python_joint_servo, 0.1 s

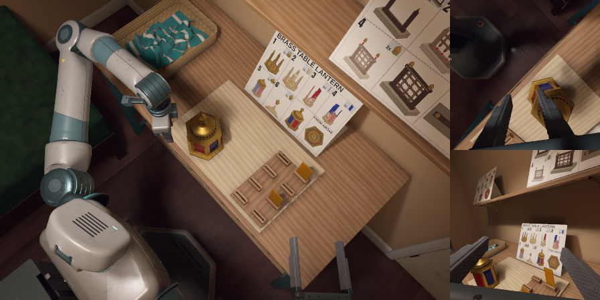R joints 23 33 41 137 -81 88 16, 470 -319 1198, 66 74 -7, 68 -64 -36, 128. L joints 105 51 -75 135 -65 101 -130, 401 229 1102, 1 0 -100, 60 80 1, 45. Torso joints 681. Base. Camera 212 -248 2166, 25 27 -93, 75 -67 0
right.servo_j([0.400, 0.582, 0.720, 2.385, -1.410, 1.529, 0.279])
right.gripper.move(0.128)
left.servo_j([1.837, 0.897, -1.315, 2.353, -1.133, 1.769, -2.267])
left.gripper.move(0.045)
torso.move(0.681)
base.move(0.000, 0.000, 0.000)

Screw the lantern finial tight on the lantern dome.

right.servo_j([0.398, 0.580, 0.720, 2.385, -1.412, 1.529, 0.276])
left.servo_j([1.862, 0.910, -1.301, 2.416, -1.074, 1.752, -2.210])
torso.move(0.682)
